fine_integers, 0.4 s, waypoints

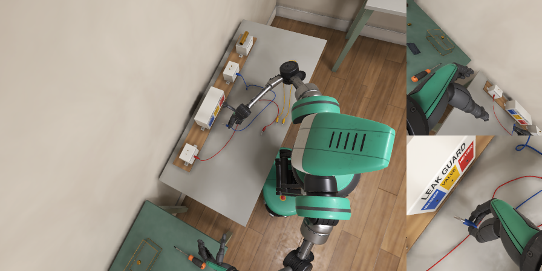R 447 -240 81, 45 51 -73, -13 -78 -62, 7, tips 15 38 123, 24 61 125, 6 59 124, -10 43 56, -22 42 51. L 478 362 360, 21 -91 -36, -92 -31 25, 96, tips 15 12 123, 21 -106 124, 4 -106 125, -13 -107 122, -28 -104 102. Base. Camera 312 214 1402, 21 -28 -94, -98 -6 -20
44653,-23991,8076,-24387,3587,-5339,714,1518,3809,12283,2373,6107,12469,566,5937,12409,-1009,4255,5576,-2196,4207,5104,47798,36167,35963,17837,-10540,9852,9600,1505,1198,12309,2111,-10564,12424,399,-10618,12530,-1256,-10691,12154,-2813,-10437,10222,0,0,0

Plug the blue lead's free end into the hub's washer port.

48667,-24940,6375,-22854,5549,-2813,0,1639,4990,11864,2270,5426,12258,543,5361,12172,-1059,4212,5624,-2158,4205,5102,47809,36169,35961,17837,-10541,9853,9600,1503,1195,12310,2112,-10562,12425,399,-10616,12531,-1257,-10692,12153,-2814,-10436,10223,-5,-1,-1
